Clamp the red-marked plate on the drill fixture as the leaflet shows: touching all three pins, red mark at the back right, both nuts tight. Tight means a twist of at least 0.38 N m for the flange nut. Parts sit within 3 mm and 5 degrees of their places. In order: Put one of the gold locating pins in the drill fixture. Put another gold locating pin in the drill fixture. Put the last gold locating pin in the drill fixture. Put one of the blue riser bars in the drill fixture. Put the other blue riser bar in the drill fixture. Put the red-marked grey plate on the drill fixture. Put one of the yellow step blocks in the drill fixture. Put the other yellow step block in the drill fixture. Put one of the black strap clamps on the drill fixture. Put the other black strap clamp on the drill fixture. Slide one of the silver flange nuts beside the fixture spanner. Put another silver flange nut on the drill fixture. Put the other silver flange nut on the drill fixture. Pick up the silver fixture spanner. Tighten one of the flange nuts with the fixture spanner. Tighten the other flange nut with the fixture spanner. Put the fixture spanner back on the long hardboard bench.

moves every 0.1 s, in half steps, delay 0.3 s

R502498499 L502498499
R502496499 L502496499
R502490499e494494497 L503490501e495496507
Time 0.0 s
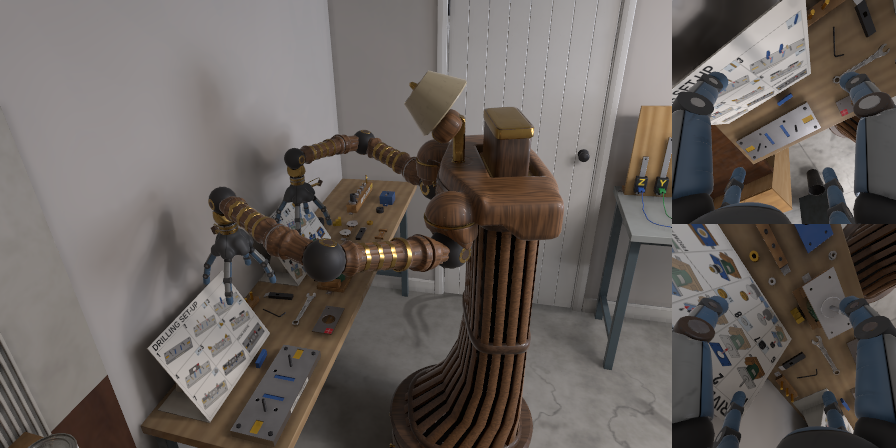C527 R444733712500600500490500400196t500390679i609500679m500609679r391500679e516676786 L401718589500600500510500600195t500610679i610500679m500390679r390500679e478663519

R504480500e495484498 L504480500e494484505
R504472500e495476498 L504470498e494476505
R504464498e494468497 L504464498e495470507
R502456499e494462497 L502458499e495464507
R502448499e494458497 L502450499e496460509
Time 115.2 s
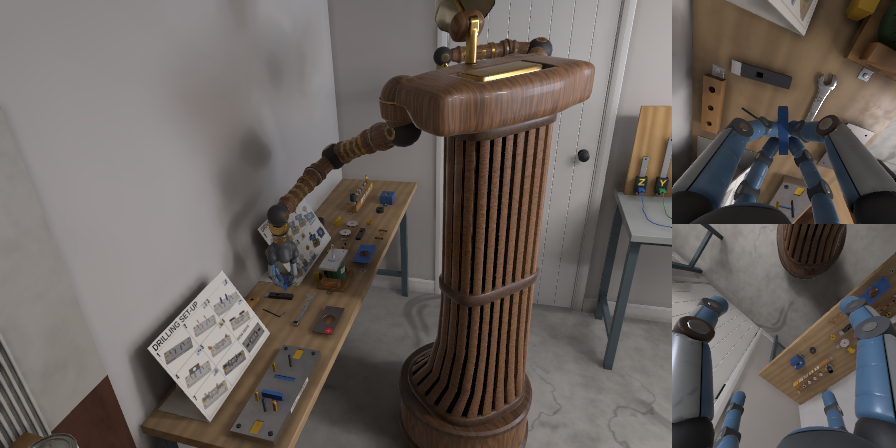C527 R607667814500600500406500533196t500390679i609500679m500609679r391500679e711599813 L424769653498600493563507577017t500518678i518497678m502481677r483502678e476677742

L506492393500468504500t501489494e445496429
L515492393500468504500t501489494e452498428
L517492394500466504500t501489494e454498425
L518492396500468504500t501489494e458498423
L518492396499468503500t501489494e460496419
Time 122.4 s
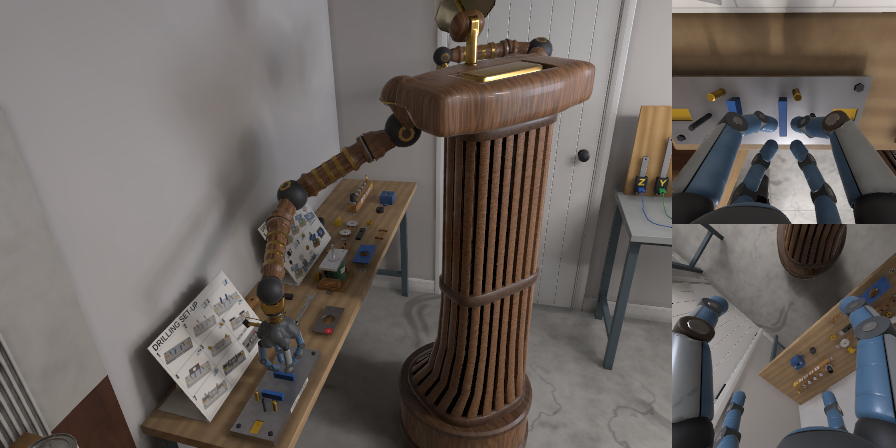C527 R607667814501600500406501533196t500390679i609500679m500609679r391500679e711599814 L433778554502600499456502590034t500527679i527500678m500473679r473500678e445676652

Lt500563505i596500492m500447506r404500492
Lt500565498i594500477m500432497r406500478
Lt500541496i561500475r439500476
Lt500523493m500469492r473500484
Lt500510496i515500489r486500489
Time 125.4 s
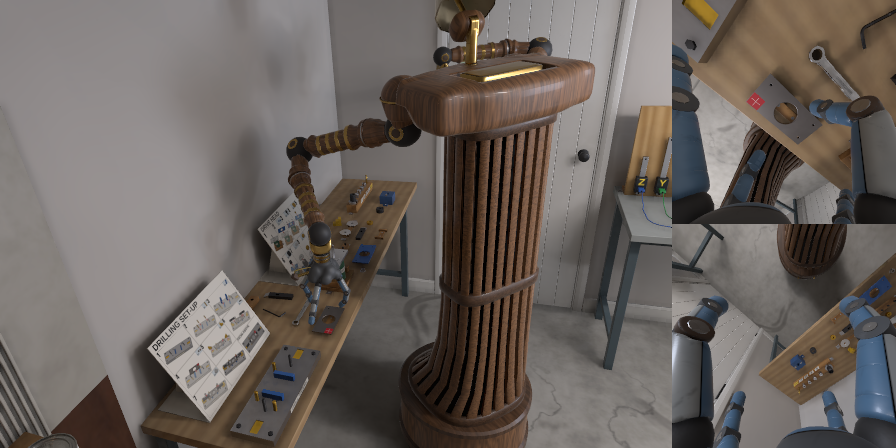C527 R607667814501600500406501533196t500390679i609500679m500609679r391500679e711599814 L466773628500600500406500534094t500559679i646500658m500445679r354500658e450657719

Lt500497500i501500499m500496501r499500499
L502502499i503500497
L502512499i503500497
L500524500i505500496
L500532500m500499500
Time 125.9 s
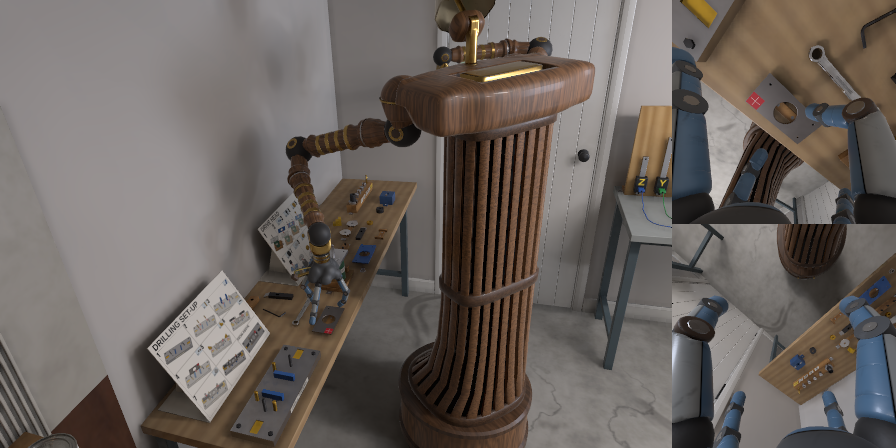C527 R607667814500600500406500533196t500390679i609500679m500609679r391500679e711599814 L466774628500600500406500534085t500554678i642500662m500449678r355500658e450657719

L502542499i505500496r498500498
L500552500501498502500i504500497
L500554500i502500498
L502548499
L502536499
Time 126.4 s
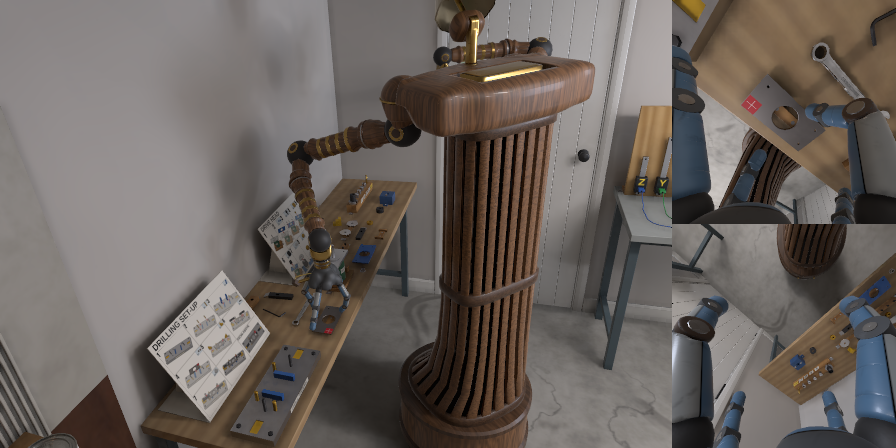C527 R607667814500600500406500533196t500390679i609500679m500609679r391500679e711599814 L466783628500600500406500534088t500554679i645500659m500446679r356500659e451664717

L502528499e504512498
L502520499e502506499
hold
L502500499
hold
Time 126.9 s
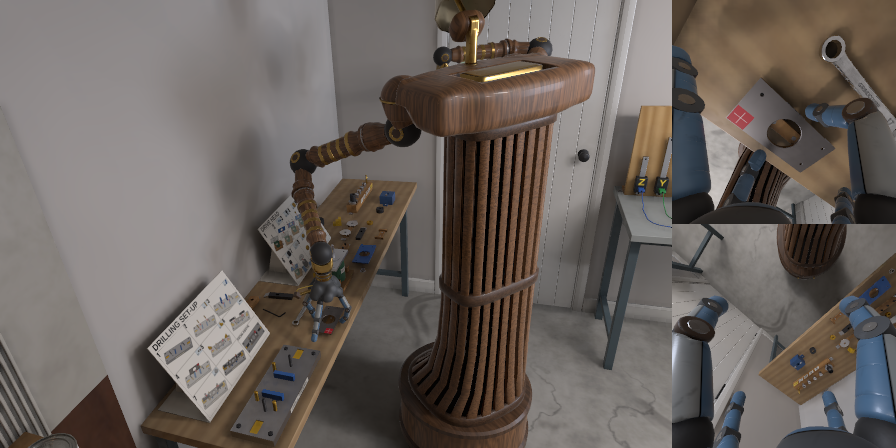C527 R607667814500600500406500533196t500390679i609500679m500609679r391500679e711599814 L466793629500600501406500533089t500554679i644500659m500446679r356500659e452669715

hold
Lt500496500i502500498m500505500r498500498
hold
Lt500496500m500505500
Lt500496500m500505500
Lt500496500m500505500
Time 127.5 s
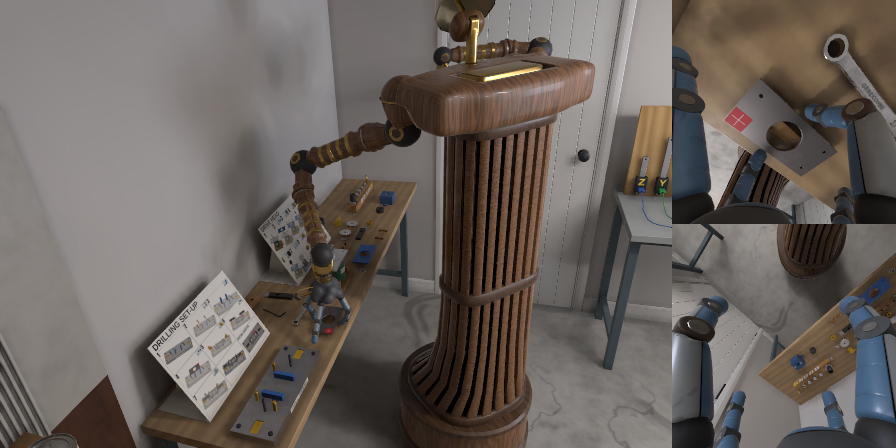C527 R607667814500600500406500533196t500390679i609500679m500609679r391500679e711599814 L466795629500600500406500533085t500552679i644500660m500448679r356500660e452670715

Lt500496500m500505500
Lt500496500m500501500
Lt500496499i502500498m500508498r498500498
Lt500490496i498500501m500516494r502500502
Lt500485494i494500505m500524491r506500505
Li492500506r508500506
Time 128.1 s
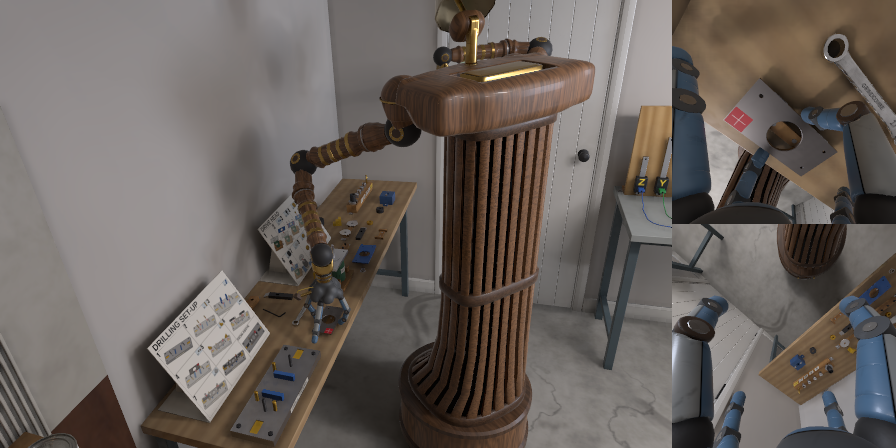C527 R607667814500600500406500533196t500390679i609500679m500609679r391500679e711599814 L466795629500600500406499533073t500547679i643500660m500454679r357500660e452670715

Lt500485495i494500504r508500506
Li496500503r506500504
Li499500501r502500501
hold
L502492499
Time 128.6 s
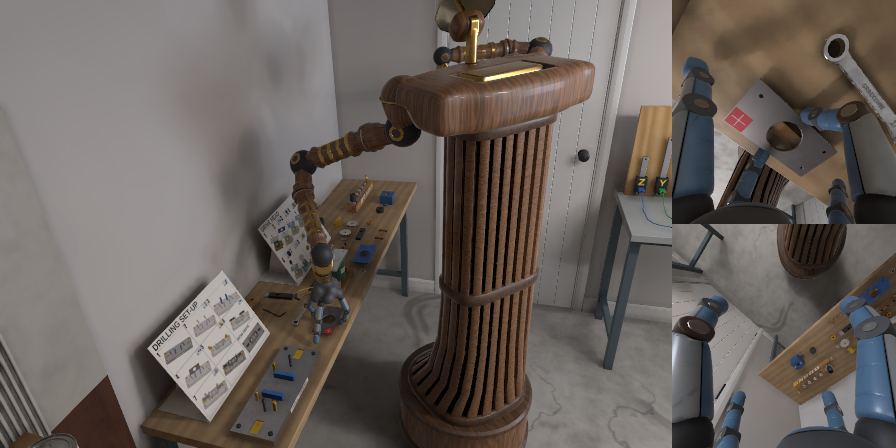C527 R607667814500600500406500533196t500390679i609500679m500609679r391500679e711599814 L466795629500600500406500533071t500545678i629500671m500455678r369500670e452670715

L501480497r496500498
L498462492500506500500
L496448484500516500500
L489444470500532500500
L479452450500552500500i499500500r501500500e503518492
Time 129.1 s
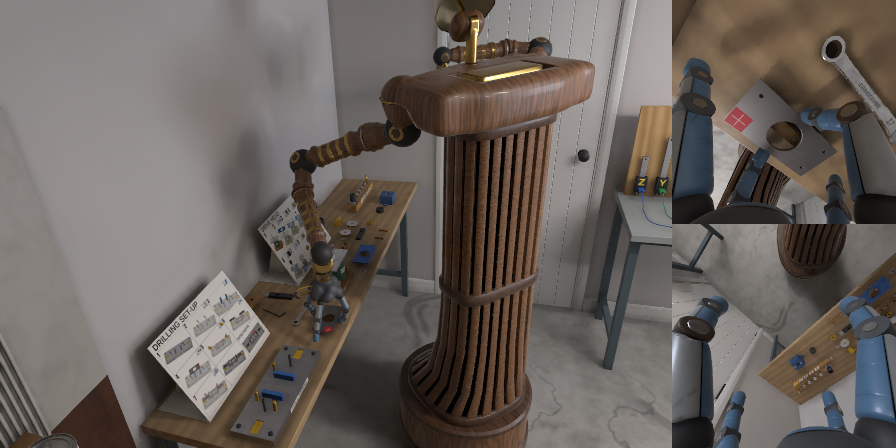C527 R607667814501600500406501533196t500390679i609500679m500609679r391500679e711599814 L466791628500600500406500535071t500546678i630500671m500455678r373500672e452668716

L475462439500566500500e505536479
L475468434500570500500i499500500r503500501e509546473
L472472433500570500500i495500503r505500503e508546467
L470474434500570500500i493500504r506500503e508544462
L471472436501570502500r506500503e507544458
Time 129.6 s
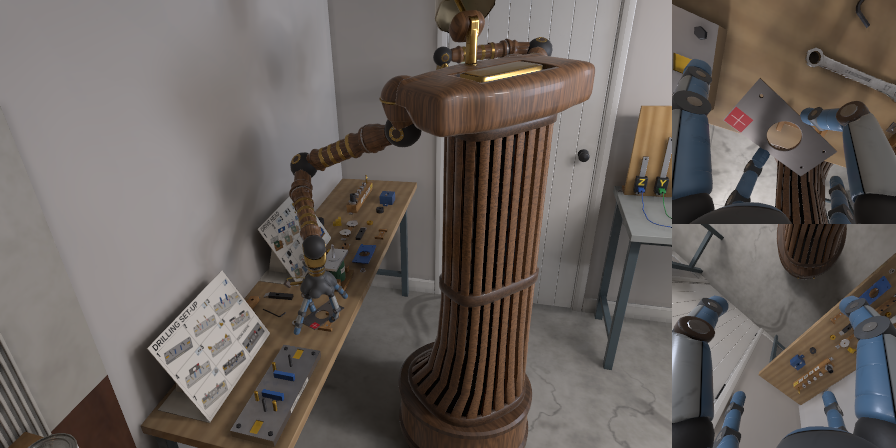C527 R607667814500600500406500533196t500390679i609500679m500609679r391500679e711599814 L460779615500600500436500577071t500545678i628500671m500455678r373500672e453675712

L474472437501570502500e506540454
L475472434499570503500i497500501r504500502e505538453
L473474435499570503500e505534448
L473478435501570502500i497500501r503500501e505532444
L472482433501570502500i496500501e505530441
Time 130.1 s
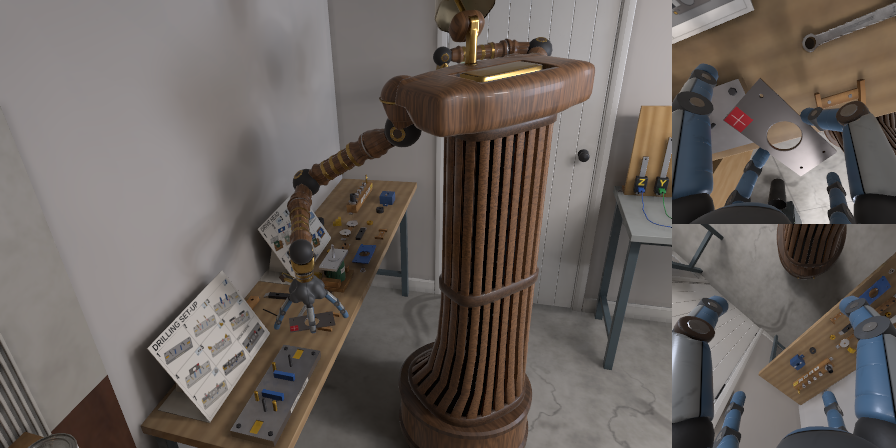C527 R607667814500600500406500533196t500390679i609500679m500609679r391500679e711599814 L452772597501600500500500600071t500545678i621500675m500455678r381500676e455687699

L474488432499570503500e507530440
L472494433499570503500e508526437
L471498432499568503500e509524435
L471498432499568503500e510520432
L471500432499570503500e508514433
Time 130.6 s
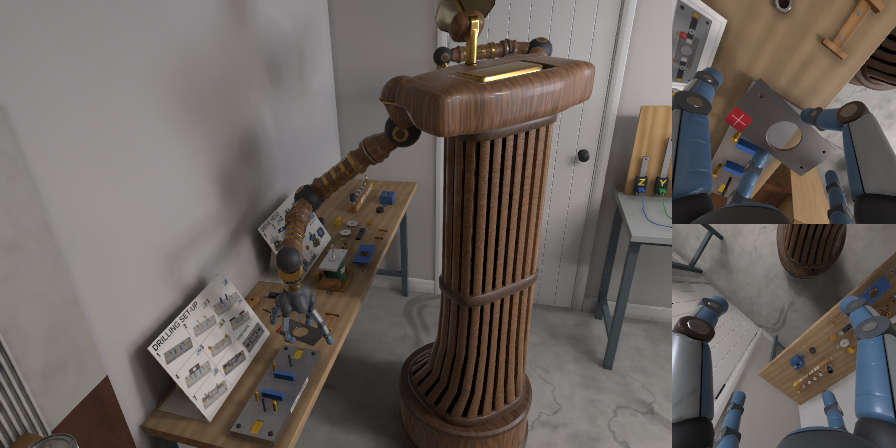C527 R607667814500600500406500533196t500390679i609500679m500609679r391500679e711599814 L443768578501600501564499577071t500545678i616500677m500455678r384500677e456695680

L473500431499570503500e508510433
L471500432499570503500e507506431
L471500432499570503500e507500431
L471508432499568503500e511498429
L471520432498568505500e512496428
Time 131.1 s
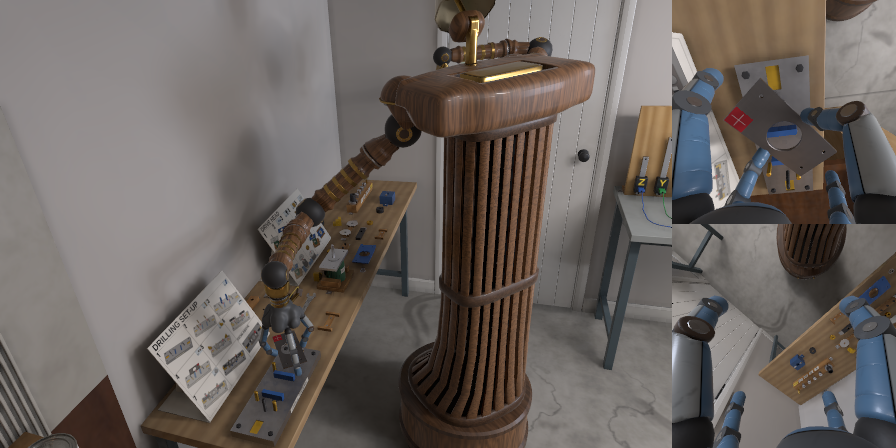C527 R607667814500600500406500533196t500390679i609500679m500609679r391500679e711599814 L436769561502600501597498526071t500545678i616500677m500455678r384500677e458699663

L480536448498554505500
L491550473497526504500
L498544492
L500518500
hold
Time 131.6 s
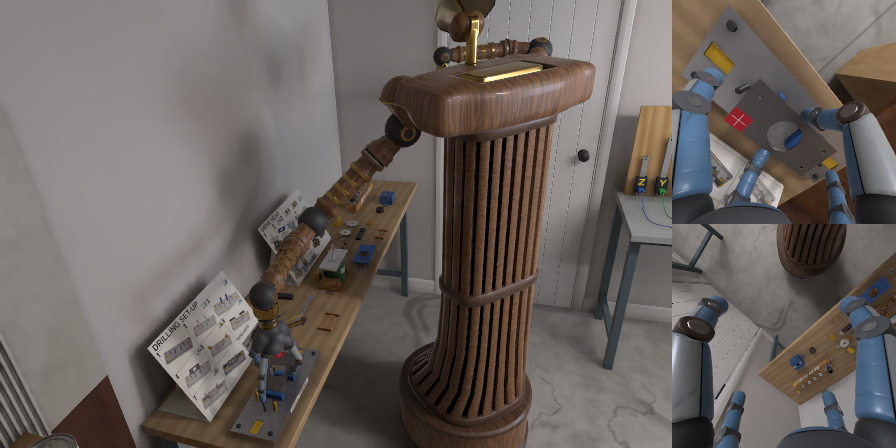C527 R607667814500600500406500533196t500390679i609500679m500609679r391500679e711599814 L429777545501600501595499467071t500545678i616500677m500455678r384500677e462698643

L502496499
hold
hold
hold
L500502500501502497500
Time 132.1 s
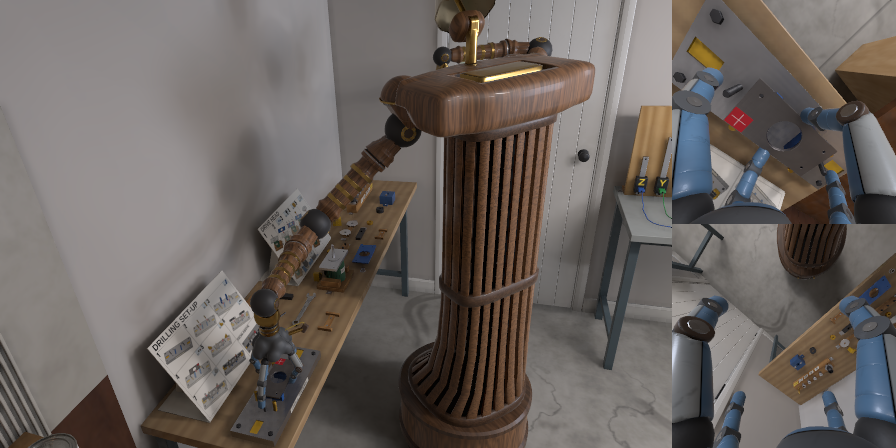C527 R607667814501600500406501533196t500390679i609500679m500609679r391500679e711599814 L429781544500600500594500467071t500545678i616500676m500455678r384500677e464700642

L499508503500504496500
L500510500
L502510499
L502508499
L502506499
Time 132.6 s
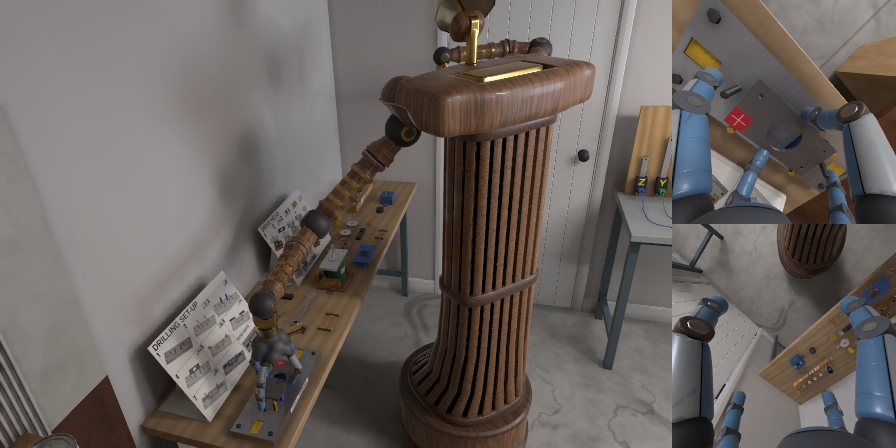C527 R607667814501600500406501533196t500390679i609500679m500609679r391500679e711599814 L428784545502600500594498466071t500545678i616500676m500455678r383500677e464700641

L501502497
hold
L499498498
L498498496
L498496496
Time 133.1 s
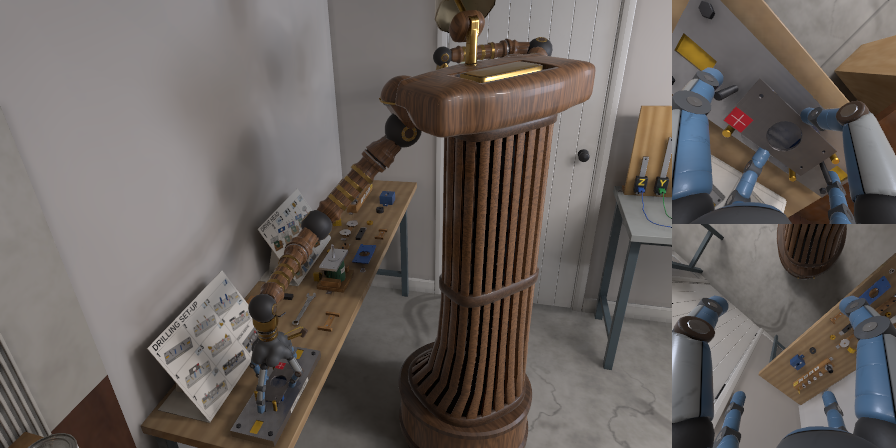C527 R607667814501600500406501533196t500390679i609500679m500609679r391500679e711599814 L428786544502600499594498466071t500545678i616500676m500455678r383500676e465701640

L499496498
L499496498
hold
hold
L502498499t500489496m500517494r501500501
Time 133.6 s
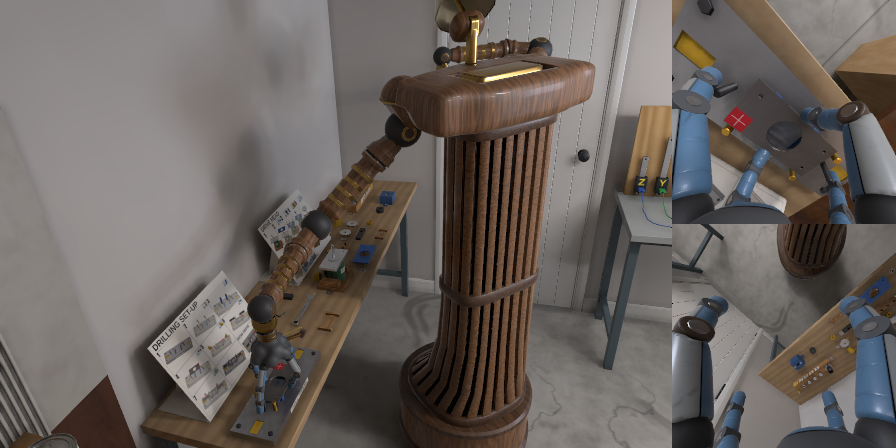C527 R607667814501600500406501533196t500390679i609500679m500609679r391500679e711599814 L427786544502600500594498466071t500545678i617501676m500455678r383500676e464700639

Lt500496499i499500500m500506499r501500500
L501498497t500501500i499500500m500499500r500500499
Lt500501500i500500501m500499500r499500500
L502498499500498500500t500501500i500500501m500498500r499500500
Lt500502500i499500501m500498500
Lt500505500i504499497m500494500r494500497
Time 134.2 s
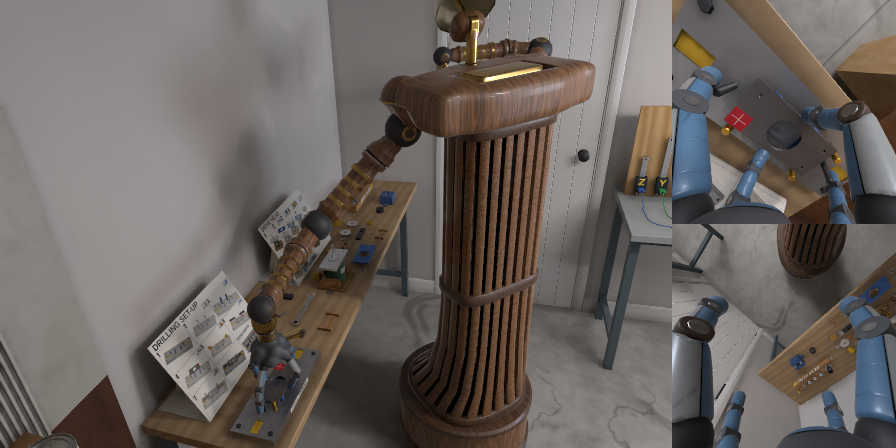C527 R607667814501600500406501533196t500390679i609500679m500609679r391500679e711599814 L427786544502600500594498466075t500548679i618501675m500454679r384500676e464700639

Lt500506500i513499492r483500490
Lt500503500i516499491r483500490
Li521499487r484500489
L504494498i515500490r487500490
L506472499i509500492r490500492
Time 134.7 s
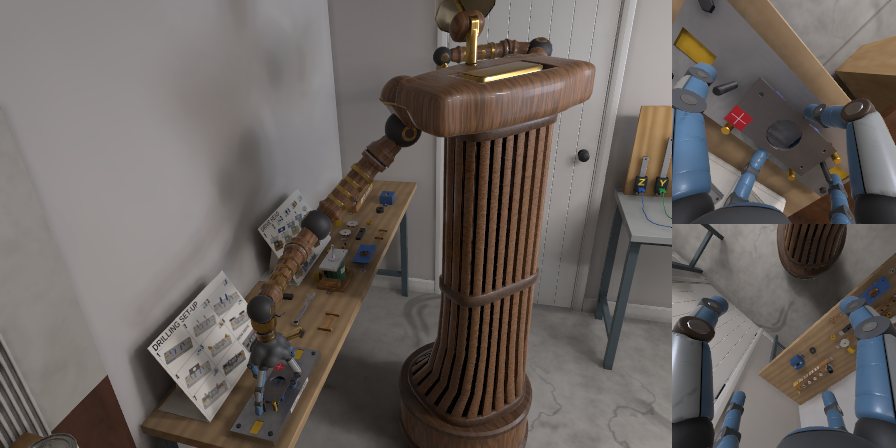C527 R607667814501600500406501533196t500390679i609500679m500609679r391500679e711599814 L427786544502600500594498466086t500554679i629500669m500448679r370500669e464700639

L512450496r493500495e488488511
L530458489i502500498r496500497e492492506
L545478483i503500497
L536492486i503500497r499500499
Li503500497
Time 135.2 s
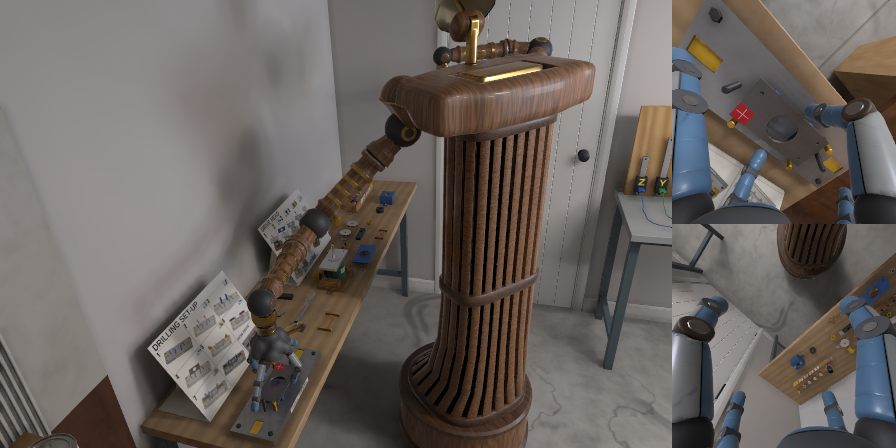C527 R607667814501600500406501533196t500390679i609500679m500609679r391500679e711599814 L428779543502600499594498466086t500553679i641500662m500447679r355500658e463699640

L504500498i503500497
Li503500497
Lt500501500i508500493m500499500
Lt500508503i504500497m500491502r505500504
Lt500524505i491500506m500473504r516500512
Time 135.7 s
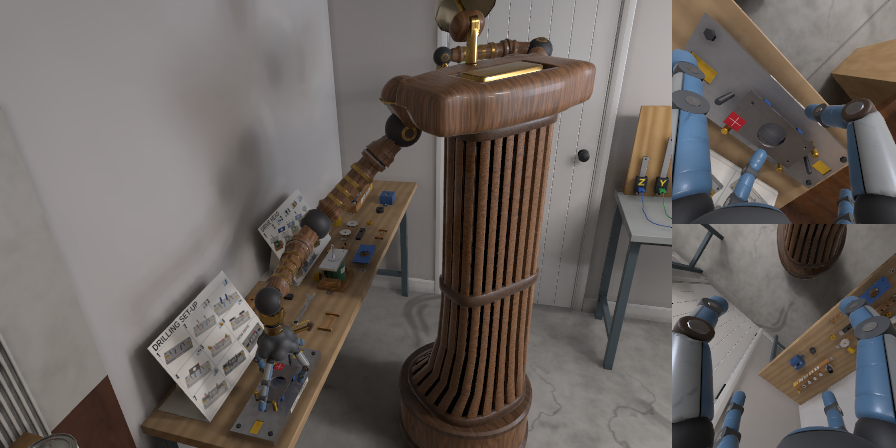C527 R607667814501600500406501533196t500390679i609500679m500609679r391500679e711599814 L434778541502600500594498466086t500553679i639500663m500447679r354500658e464699640

Lt500541503i475500516m500456502r528500518
Lt500546498i470500517m500454498r530500517
Lt500530496i478500511m500468496r522500511
Lt500516496i488500504m500484496
Lt500507497
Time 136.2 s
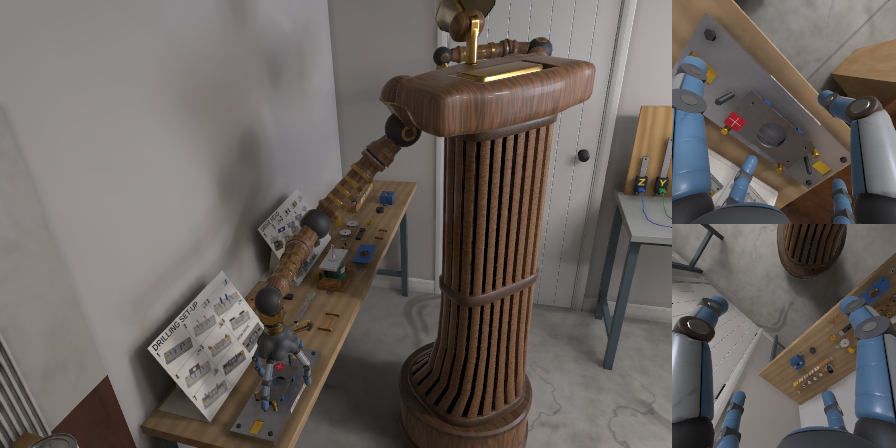C527 R607667814501600500406501533196t500390679i609500679m500609679r391500679e711599814 L434778541502600500594498466152t500586684i627500672m500414683r374500671e464699640

Li499500500
Lt500501500
L502496504500502500500t500493500i497500500m500503500r503500500
L498484526500508500500t500487500i491500500m500508500r509500500
L493470551499514498500t500488500i488500500m500512500r511500500
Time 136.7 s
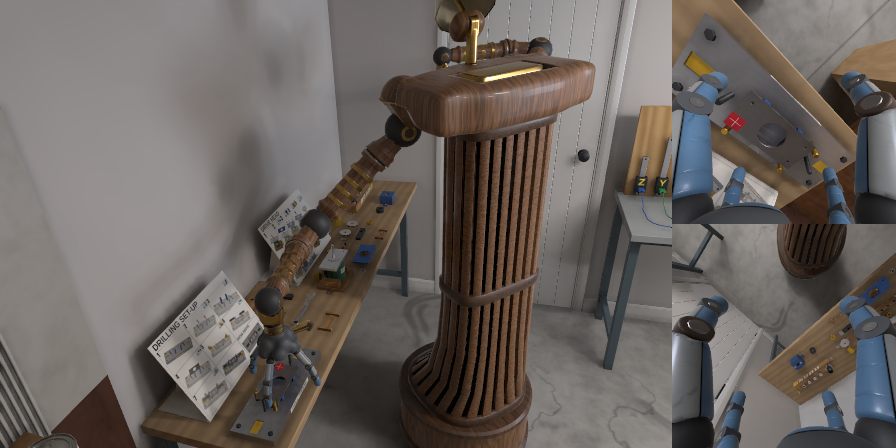C527 R607667814501600500406501533196t500390679i609500679m500609679r391500679e711599814 L434778541502600500594498466195t500611678i610500679m500391679r390500679e464699640

L487458574501518497500t500491500i489500500m500511500r511500500
L484450587500520496500t500494500i489500500m500511500r511500500e497514576
L483450590500522496500t500495500i489500500m500511500r511500500e498512578
L483450590502524495500t500495500i489500500m500511500r511500500e501512572
L485450589503524494500t500494500i488500500m500511500r511500500e504510565
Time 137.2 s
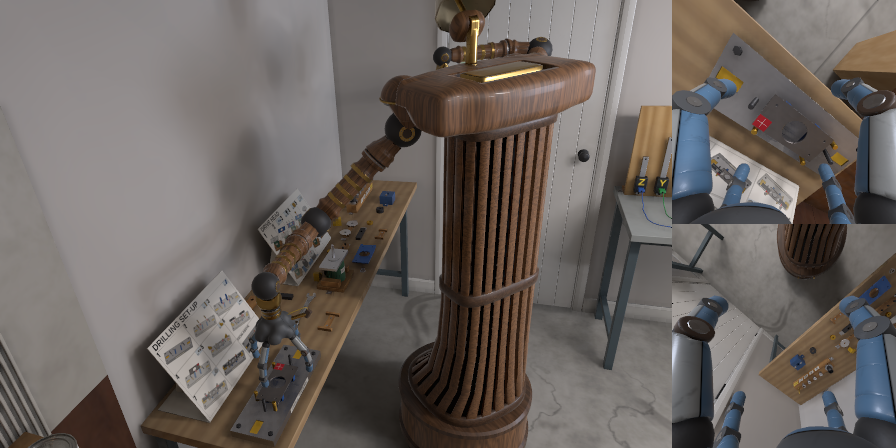C527 R607667814501600500406501533196t500390679i609500679m500609679r391500679e711599814 L431769557504600498589496454170t500595679i595500679m500405679r405500679e463703655

L485450589503522494500t500493500i488500500m500511500r511500500e504504565
L485448589502522495500t500492500i488500500m500512500r511500500e488482576
L483448590502522495500t500492500i488500500m500512500r511500500e470456590
L483448592503522494500t500491500i488500500m500512500r511500500e464438595
L483448592503522494500t500491500i488500500m500512500r512500500e465428597
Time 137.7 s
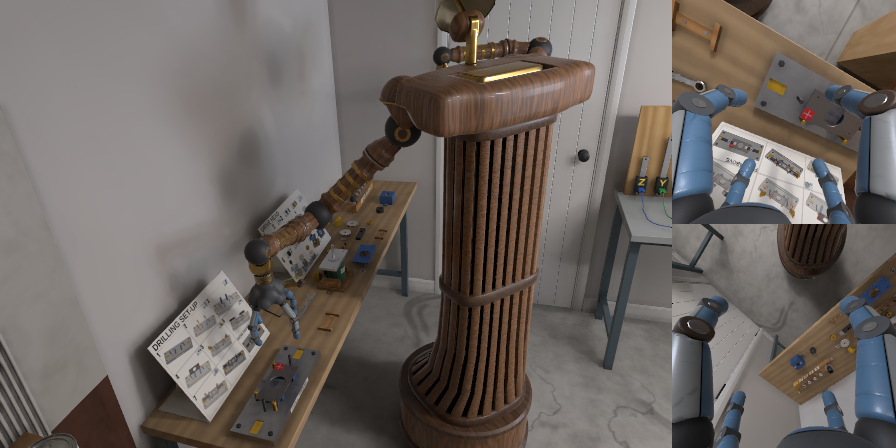C527 R607667814501600500406501533196t500390679i609500679m500609679r391500679e711599814 L426755582507600496576492436143t500585679i577500679m500422679r422500679e464705676

L483448590503524494500t500491500i488500500m500512500r512500500e467418598
L485448589503524492500t500491500i488500500m500512500r512500500e475416596
L483446590503522492500t500489500i488500500m500512500r512500500e487420592
L484448591501522493500t500488500i488500500m500512500r513500500e499432586
L491456595503524492500t500488500i488500500m500513500r513500500e515454582
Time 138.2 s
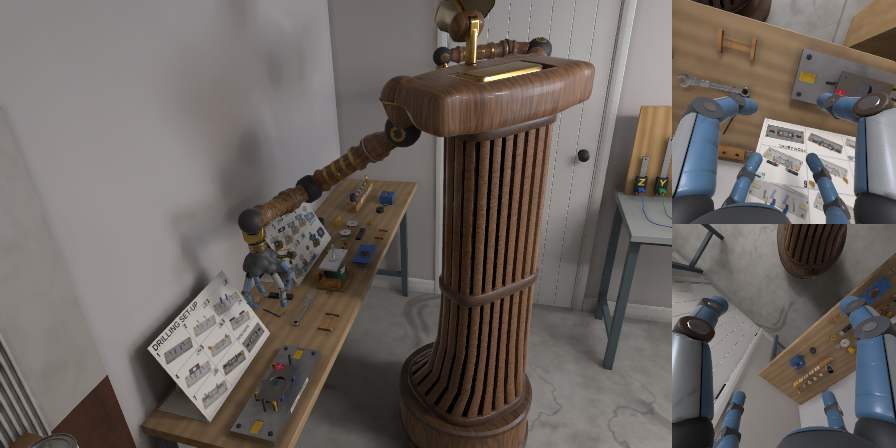C527 R606667814501600500406501533196t500390679i609500679m500609679r391500679e711599814 L421743604510599496562491422114t500572679i561500679m500438679r437500679e456690698

L497466598503526492500t500488500i488500500m500513500r513500500e523454583
L509488599503526492500t500487500i487500500m500513500r513500500e537468584
L521510597503526494500t500487500i487500500m500513500r513500500e552494579
L533530591503524494500t500487500i493500500m500506500r508500500
L539540584503522494500t500487499i494500499m500506499r507500499
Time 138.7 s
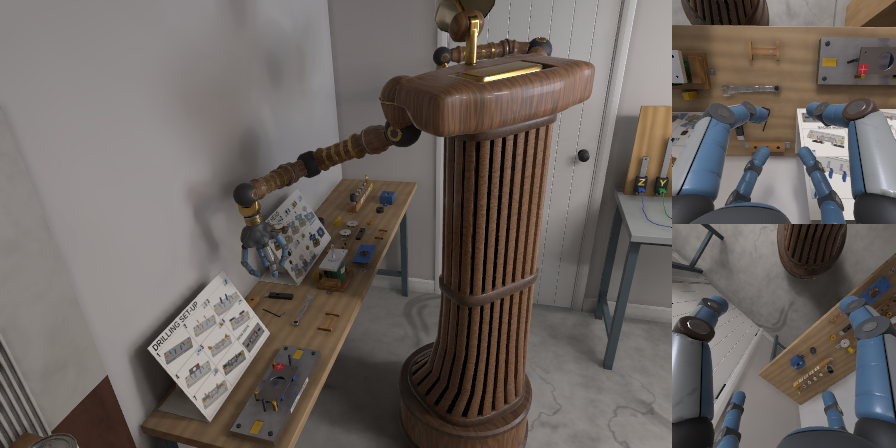C527 R607667814501600500406501533196t500390679i609500679m500609679r391500679e711599814 L419732634515599494539489409073t500552679i541500679m500459679r458500680e460672727

L542546582503522494500t500487499m500504499r505500499
L542546582503522494500t500498499i492500498m500508498r508500498e576524555
L541548580505522493500t500500501i498500500m500502500r502500500e574518552
L541548580505522493500t500500501i501500500e576520546
L541548580503522494500t500493498i494500497m500506497r506500497e580520542
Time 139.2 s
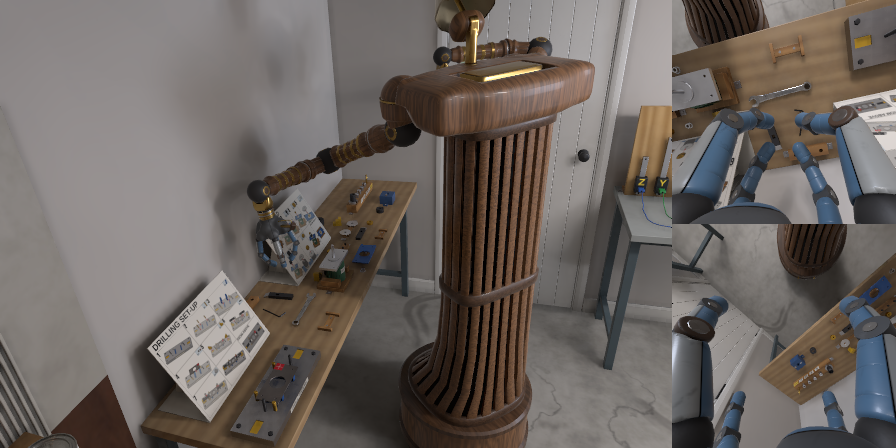C527 R607667814501600500406501533196t500390679i609500679m500609679r391500679e711599814 L429743658519598493517489402045t500533678i531500678m500469678r469500679e480680744

L540546581504522495500t500498500i501500501m500499501r499500501e581516539
L541546580506522495500t500498499i498500499m500502499r502500499e577512535
L541548580505522493500t500495498i494500497m500507497r507500497e575510531
L540548581505520493500t500499500i501500500m500499500r499500500e575508527
L540546578506520495500i504500502m500496502r496500502e570506522
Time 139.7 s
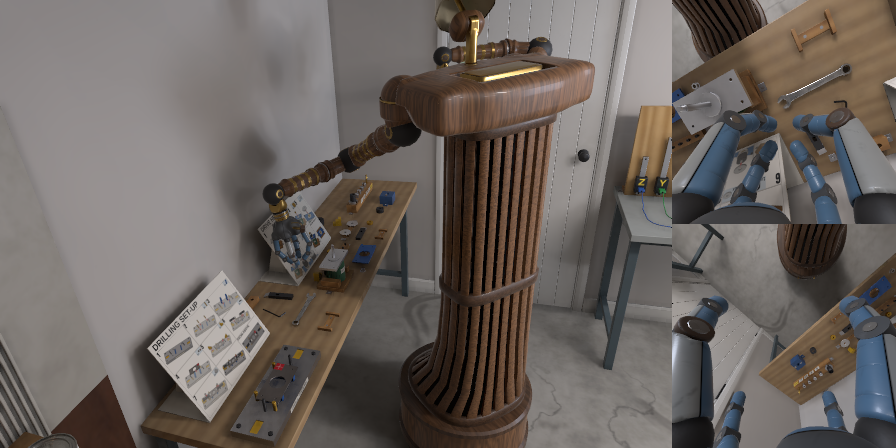C527 R607667814501600500406501533196t500390679i609500679m500609679r391500679e711599814 L439756679522597491497492400040t500531678i528500678m500472678r472500678e498684754

L536540569504518495500e561504518
L528532555504516495500t500501501e547504512
L516518530e523500506
L504506507502502499500r499500500
hold
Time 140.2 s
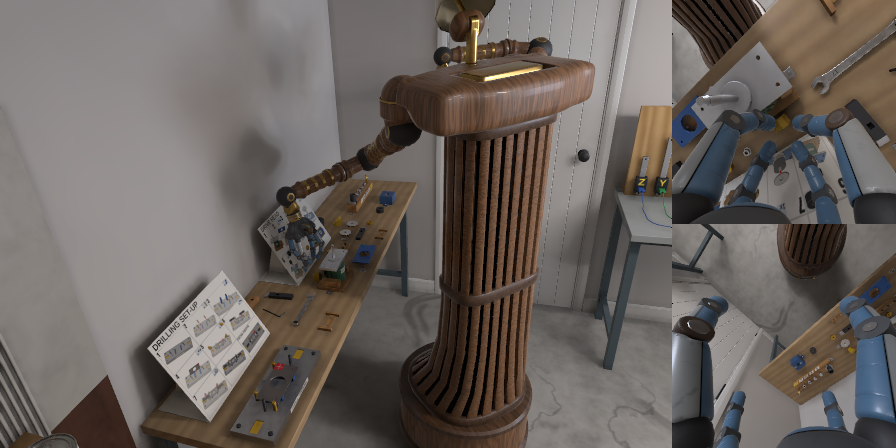C527 R607667814500600500406500533196t500390679i609500679m500609679r391500679e711599813 L451769702526596490476497403041t500531678i530500678m500470679r470500679e520687761

hold
hold
hold
hold
L498500496
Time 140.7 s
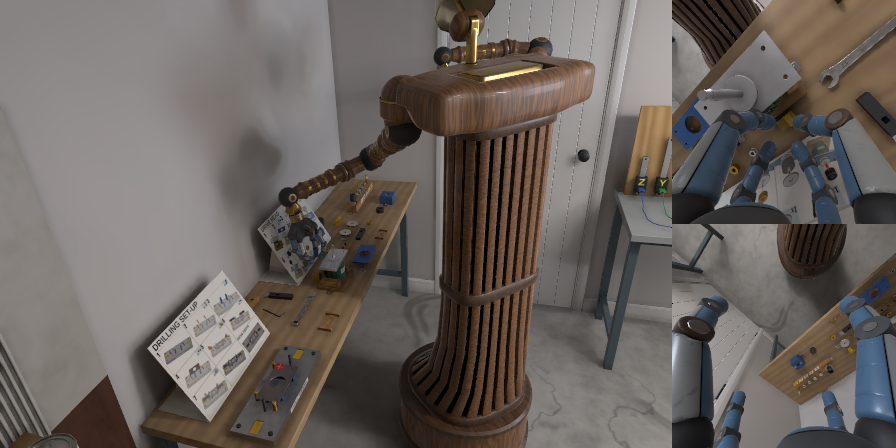C527 R607667814500600500406500533196t500390679i609500679m500609679r391500679e711599813 L451770703526596491475497403041t500531679i531500679m500470679r469500679e521687761

hold
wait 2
L503498501495480503500t500495500i496500500m500505500r505500500
L505498506489458506500
L506496511486444507500t500495500i495500500m500505500r505500500e499472516
L506496511483436506500t500495500i495500500m500505500r506500500e498468519
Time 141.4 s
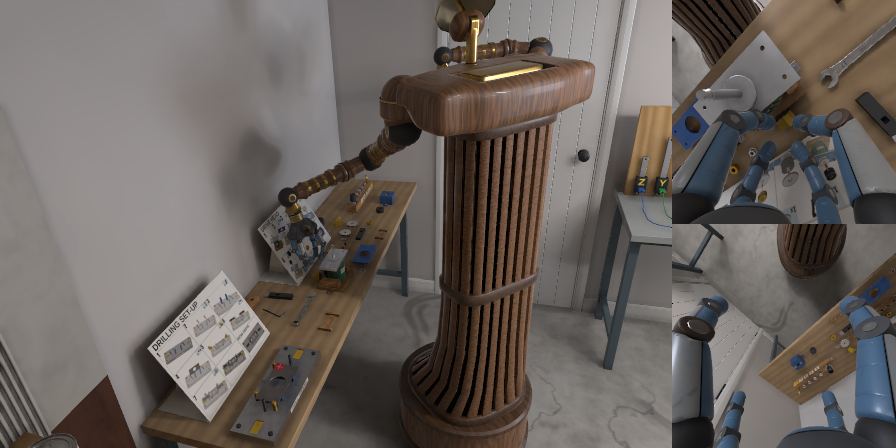C527 R607667814500600500406500533196t500390679i609500679m500609679r391500679e711599813 L451770703526596491477497403041t500531679i531500679m500470679r469500679e521686762

L506496512483434506500t500495500i495500500m500505500r506500500e498466519
L506496512483432506500t500495500i495500500m500506500r506500500
L506496512484432508500t500495500i495500500m500506500r506500500
L506496512484432508500t500495500i495500500m500506500r506500500
L506496512483432506500t500495500i495500500m500506499r506500499e501468515
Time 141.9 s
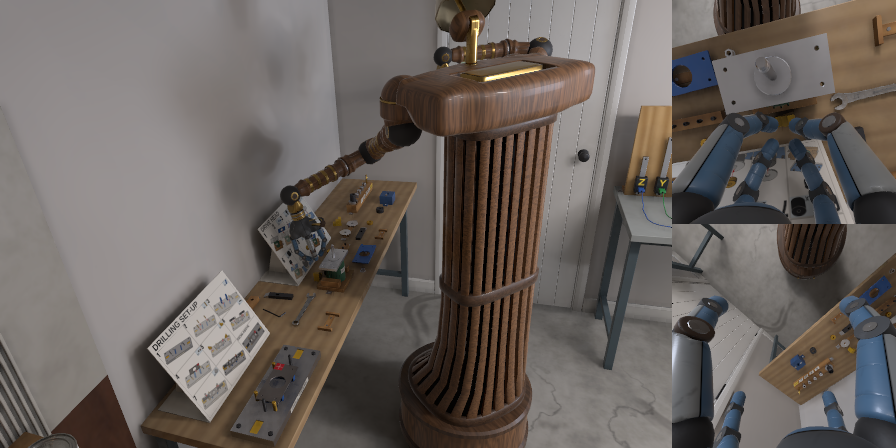C527 R607667814500600500406500533196t500390679i609500679m500609679r391500679e711599813 L453769707525596491535483408025t500522679i523500679m500478679r478500679e521678766

L506496512483432506500t500495500i495500500m500506499r507500499e498466514
L506496511484432508500t500495500i494500500m500506500r506500500e502470512
L506496512484432508500t500495500i494500500m500505500r505500500e502470512
L508496512486432507500t500495500i494500500m500505500r506500500
L508498512486432507500t500494499i494500499m500507499r507500499
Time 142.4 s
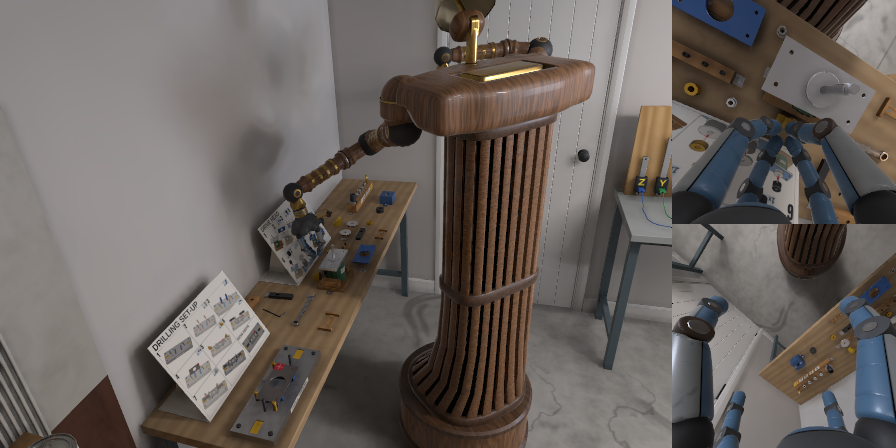C527 R607667814500600500406500533196t500390679i609500679m500609679r391500679e711599813 L454768711523597491585475453009t500514679i517500679m500486679r486500679e522670770

L506512512485430506500t500494499i493500499
L504532512486434507500t500495497i493500496m500507496r508500495e496490502
L504562507491454505500t500493496i491500495m499509495r510500494
L504586503495474503500i491500495m499510495
L502590499498488501500t500493497i491500496
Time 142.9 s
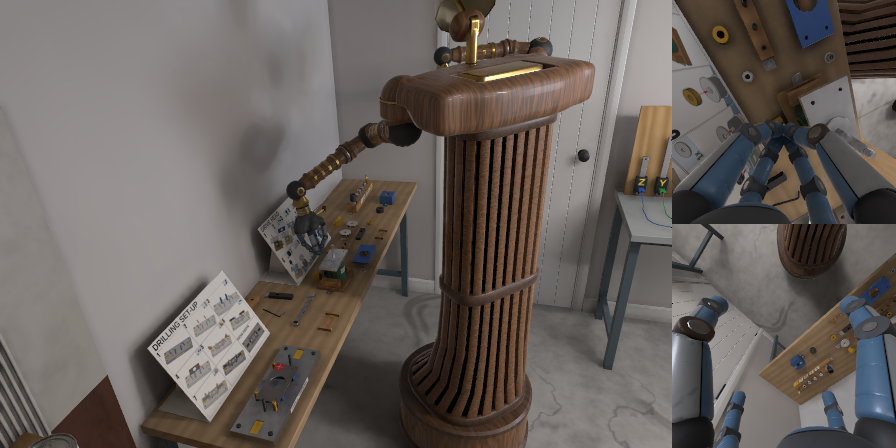C527 R607667814500600500406500533196t500390679i609500679m500609679r391500679e711599813 L456770715522597492596480520003t500511681i513500681m501489681r489500682e522664772

L499576498m500509496r509500496e491538482
L498554496t500494497e494526488
L500534496e498518492
L496516484r509500495e494514492
L490504472m501508495e486510491
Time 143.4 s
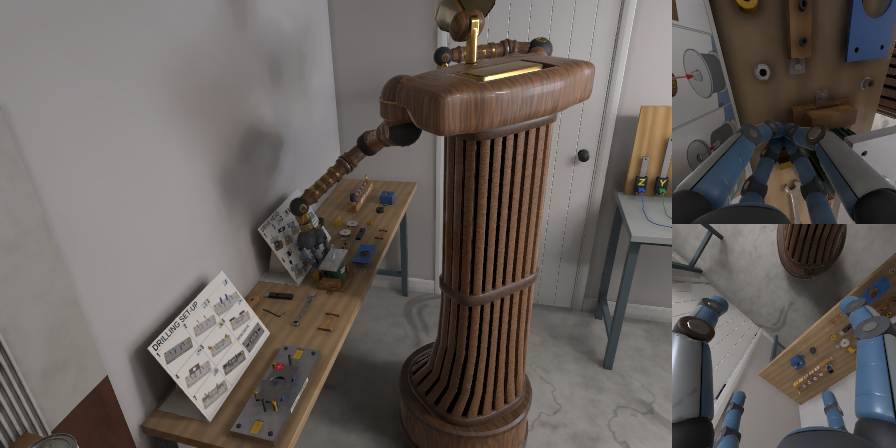C527 R607667814500600500406500533196t500390679i609500679m500609679r391500679e711599813 L457790716522597492591482538001t500510680i512500681m500489681r489500681e520673768

L488504463i492499495e483512489
L487504462t500494496r508498495e481512490
L485504463m501507496e481512490
L483502464e480510488
L483502466i493499496m501506496e479510486
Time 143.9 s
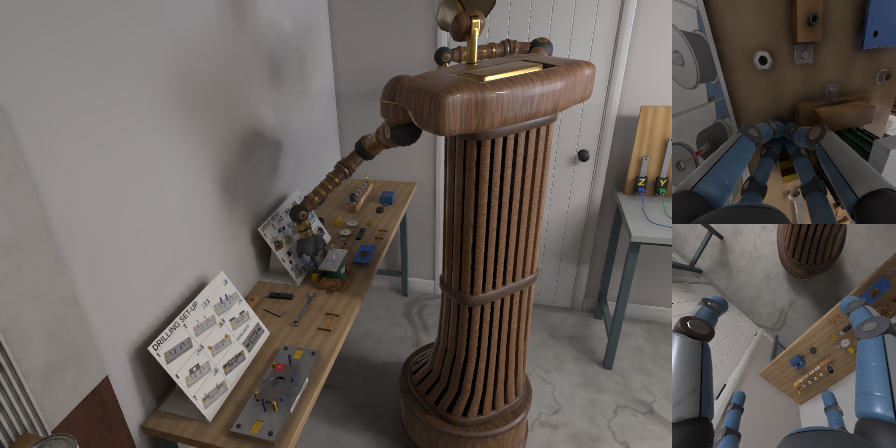C527 R608667814500600500406500533196t500390679i609500679m500609679r391500679e711599813 L455794712522597493591482538001t500511681i512501681m501490680r489500681e517677766

L481502467t500495497e477510487
L481502467r507498496e477510487
L481502467e479510486
L480502465i493500496e478512484
L481502467e477510485
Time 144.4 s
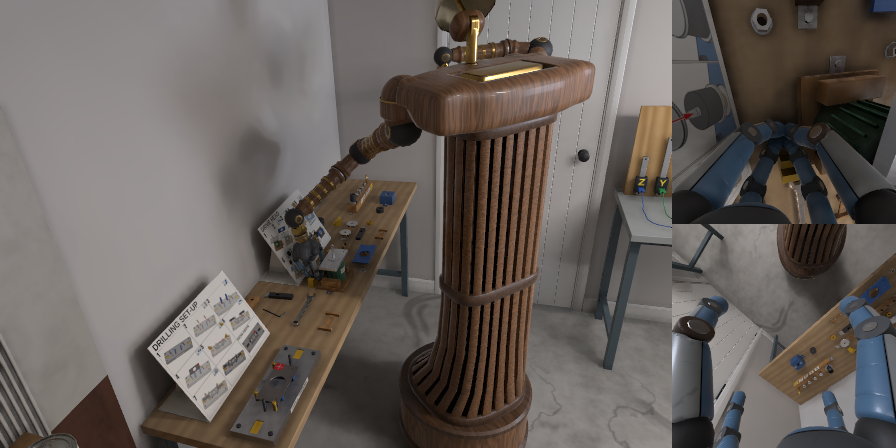C527 R607667814500600500406500533196t500390679i609500679m500609679r391500679e711599813 L450794702522597493591482538002t500511680i512501680m501490680r489500680e509680762

L481502467r506497496e477508485
L483500471t500496497m501506497
L489498483
L496492497i494499497m502506497
L500476500i494500497r506498497
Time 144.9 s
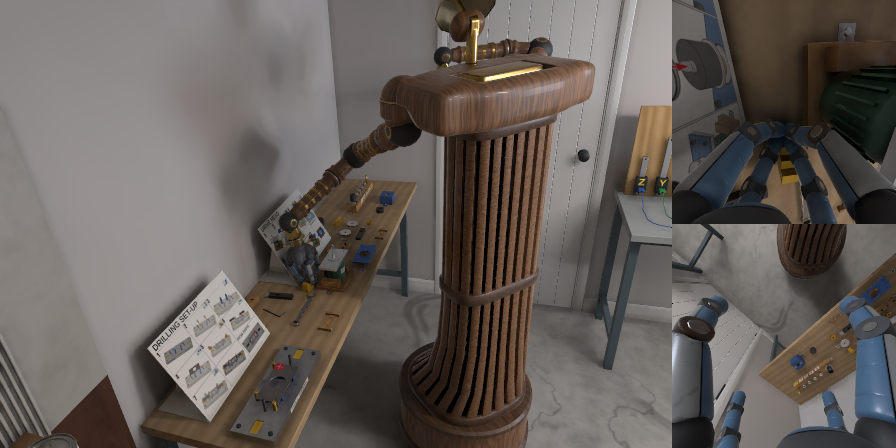C527 R607667814500600500406500533196t500390679i609500679m500609679r391500679e711599813 L445794694522597493591482538002t500511680i512501680m501490679r489500680e503682757

L502466499m502506497
L502476499r506499497
hold
hold
Lm501505497
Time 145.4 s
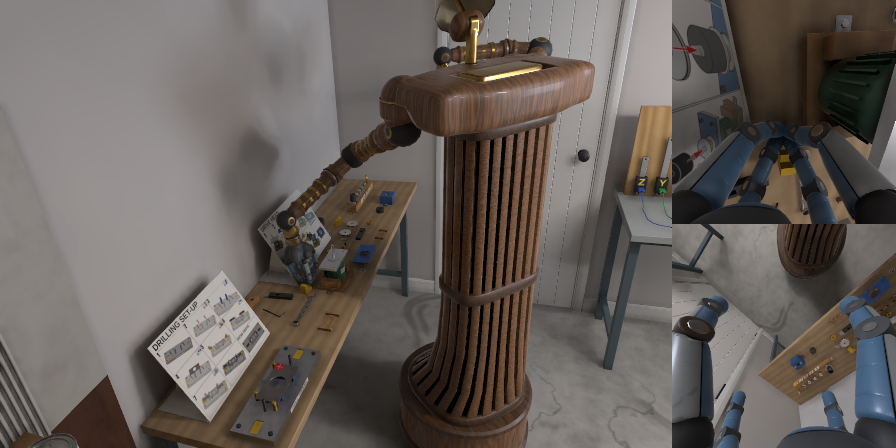C527 R607667814500600500406500533196t500390679i609500679m500609679r391500679e711599813 L444790694522597493591483538002t500511679i512501680m502489680r489499680e503680759

L500496496500502500500i494501497
L498474492504510503500t500503499i501501498m501498498r499499498
L497450486509520504500t500515500i513501499m501486499r486499500e500484509
L496446475517540507500t500520500i523500501m500475502r474499502e496488505
L493454465523558510500t500518501i519500501m500480501r479500501e493504495
L490460460523564515500t500510500i511499500m499488500r488501500
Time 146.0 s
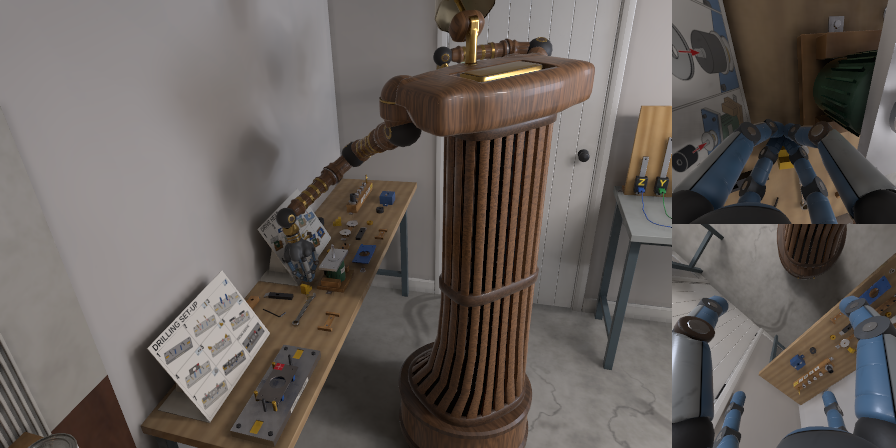C527 R607667814500600500406500533196t500390679i609500679m500609679r391500679e711599813 L444787693521598493592483534004t500512679i513501680m502489679r489499680e504679759

L490462460522564516500t500503500m499497499r498501499
L492468463519556515500i500499500m499500500
L492476472514544513500t500499500m499501500
L496488484508526507500i499500500r501500500e495510491
L499496494504508503500t500499500
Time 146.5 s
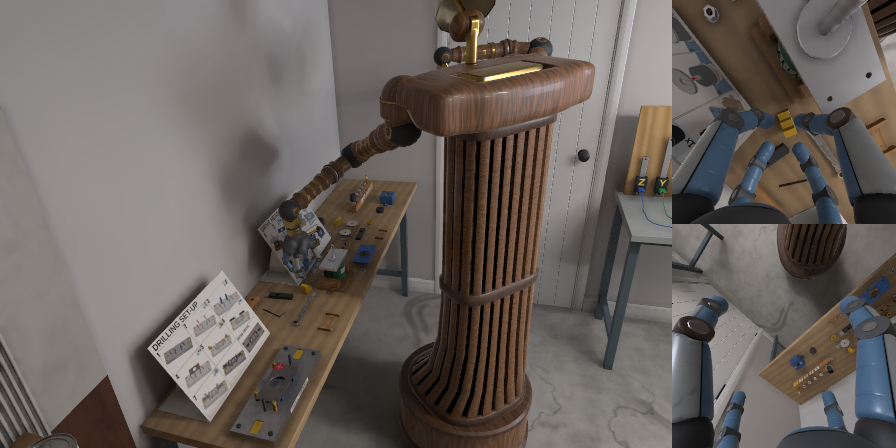C527 R607667814500600500406500533196t500390679i609500679m500609679r391500679e711599813 L442774685509600504598492481046t500533679i533501679m501467679r467499679e503682758

Lt500499500r501501500
Li499500500m500501500
L501502497500500500500t500499500m499502500r501501500
L501522497502506499500
L502544495506510499500
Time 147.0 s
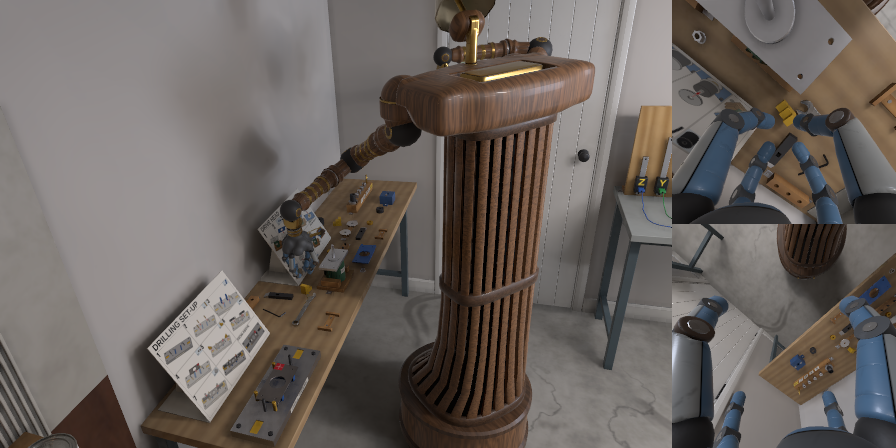C527 R607667814500600500406500533196t500390679i609500679m500609679r391500679e711599814 L441771682504599510592501460044t500532679i532500679m501468679r468500679e501685755

L501562493507512501500
L500570496507514501500e497530477
L501560497
L501544497503502501500
L501530497
